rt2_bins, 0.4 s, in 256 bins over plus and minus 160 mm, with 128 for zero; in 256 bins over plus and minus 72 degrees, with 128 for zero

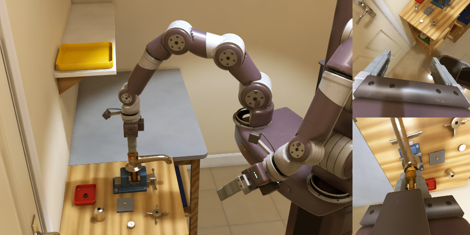R 410 -429 964, 0 0 -100, 38 92 0, 23. L 321 118 1150, 46 -49 -74, -89 -29 -36, 94. Base. Camera 809 804 1871, -36 -77 -52, -91 42 0

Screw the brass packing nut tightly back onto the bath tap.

0 128 128 128 128 128 128 159 128 128 128 128 128 128 0 128 128 128
